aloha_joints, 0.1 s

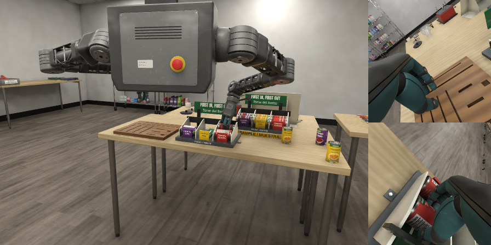R joints 70 39 -91 76 -76 84 39, 520 -199 82, 23 18 -96, -96 19 -20, 45, tips 15 17 124, 24 77 125, 6 76 125, -10 43 56. L joints 46 77 -57 122 51 -51 42, 519 300 222, 10 -4 -99, -97 20 -10, 16, tips 15 -31 125, 24 -62 126, 6 -62 126, -10 -40 66. Torso joints 397. Base. Camera -834 -244 431, 95 21 -24, 21 -98 0
[0.809, 1.340, -0.997, 2.128, 0.883, -0.885, 0.729, 0.17, 0.015, -0.031, 0.125, 0.024, -0.062, 0.126, 0.006, -0.062, 0.126, -0.010, -0.040, 0.066, 1.224, 0.672, -1.584, 1.320, -1.319, 1.460, 0.685, 0.47, 0.015, 0.017, 0.124, 0.024, 0.077, 0.125, 0.006, 0.076, 0.125, -0.010, 0.043, 0.056, 0.397, 0.000, 0.000, 0.000]

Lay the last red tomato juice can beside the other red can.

[0.808, 1.340, -0.997, 2.128, 0.883, -0.884, 0.729, 0.17, 0.015, -0.031, 0.125, 0.024, -0.062, 0.126, 0.006, -0.062, 0.126, -0.010, -0.041, 0.066, 1.225, 0.672, -1.584, 1.320, -1.319, 1.459, 0.685, 0.32, 0.016, 0.033, 0.121, 0.023, 0.069, 0.124, 0.006, 0.068, 0.123, -0.010, 0.043, 0.056, 0.397, 0.000, 0.000, 0.000]
